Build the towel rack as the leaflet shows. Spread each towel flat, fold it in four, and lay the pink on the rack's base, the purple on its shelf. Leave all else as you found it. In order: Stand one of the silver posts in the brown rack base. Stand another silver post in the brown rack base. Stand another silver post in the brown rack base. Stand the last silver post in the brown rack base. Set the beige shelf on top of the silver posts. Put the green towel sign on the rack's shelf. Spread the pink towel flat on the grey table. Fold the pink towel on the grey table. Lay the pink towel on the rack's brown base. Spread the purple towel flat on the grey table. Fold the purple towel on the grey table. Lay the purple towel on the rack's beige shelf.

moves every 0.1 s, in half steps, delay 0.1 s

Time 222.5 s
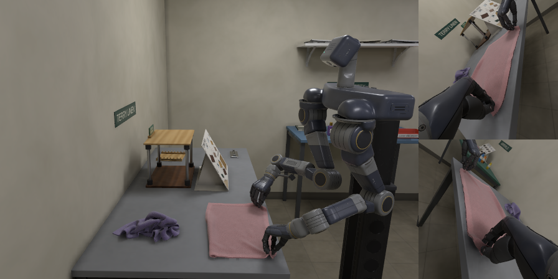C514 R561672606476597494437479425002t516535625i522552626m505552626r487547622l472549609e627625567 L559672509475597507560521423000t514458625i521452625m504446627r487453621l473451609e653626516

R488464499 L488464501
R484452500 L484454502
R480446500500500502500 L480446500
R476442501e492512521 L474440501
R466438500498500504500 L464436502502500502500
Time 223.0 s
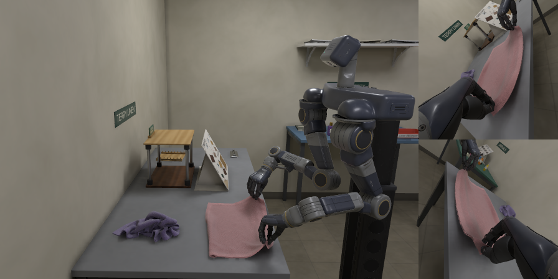C514 R556659606475597494437479425002t516535625i522552626m505552626r487547622l472549609e626627572 L553658510475597507560521423000t514458625i521452625m504446627r487453621l473451609e647629513

R454434500497500506500 L454434504503500506500
R442428501497500510500 L442430503503500510500
R434426502497502512500 L434428504503500512500
R430426500496502515500 L430426504504500514500
R430426500496500515500 L428426503504500514500
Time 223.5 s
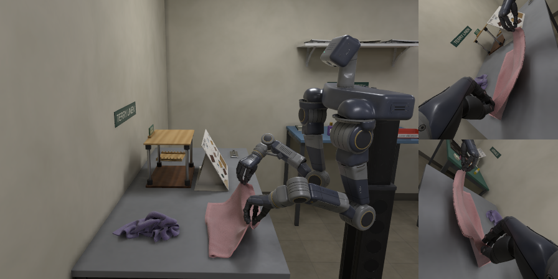C514 R541641606468594492438473426002t516535625i522552626m505552626r487547622l472549609e625634589 L538641511468594509558528424000t514458625i521452625m504446627r487453621l473451609e633635507

R430424500496500515500 L430424502504500514500
R429424498496500515500 L430424504504500514500
R428424501496500515500 L430426504504500514500
R427424499496500517500e441464610 L430426502504500514500
R427422499496502517500 L428426503504500514500
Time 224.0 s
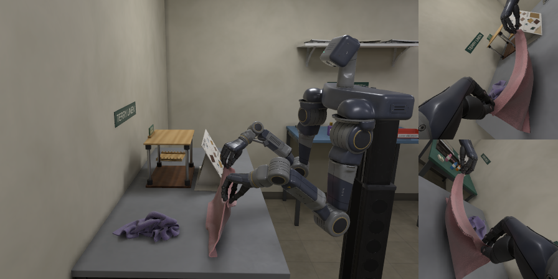C514 R520620605457590489443464426002t516535625i522553626m505552626r487547622l472549609e615633628 L517620512456589513554537424000t514458625i521452625m504446627r487453621l473451609e607636499

R428422501496502517500 L430424502504500514500
R428422501496500517500 L430424502506500513500
R427422499496500517500 L430426502506500513500
R427422499496502515500 L430426502504500516500
R429424498496502515500 L430424502504500516500
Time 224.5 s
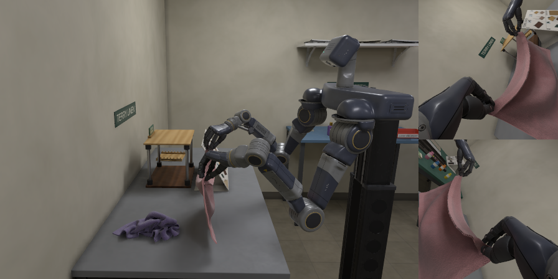C514 R497597605444582486448453429002t516536625i522553626m505552626r487547622l472549609e591618649 L494597513445582517548547426000t514458625i521452625m504446627r487453621l473451609e579626493

R431426498496500517500 L432426502504500514500
R434428500498500514500 L434430502504500514500
R444438501497500512500e451454510 L444440503503498512500
R458452499497500510500 L456454501501498508500
R474470499 L474470499501500506500
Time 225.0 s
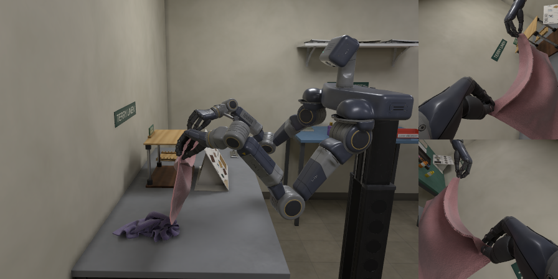C514 R479579605436575484454445430002t516536625i522553626m505552626r487548622l472549609e577605652 L476580514437576518543554428000t514458625i521452625m504446627r487453621l473451609e564614492

R484484500 L486482500
R490492501 L490490499
R492492499 L490494499
R492494499 L492496499
R494498499 L494500499
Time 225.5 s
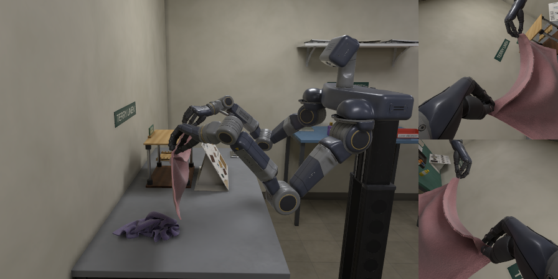C514 R475576605435574484455445430002t516536625i522553626m505552626r487548622l472549609e574602651 L472577514436575519542555428000t514458625i521452625m504446627r487453621l473451609e561611492

R498510500 L498510500
R504520500 L504518500
R504514500 L506514499
hold
hold
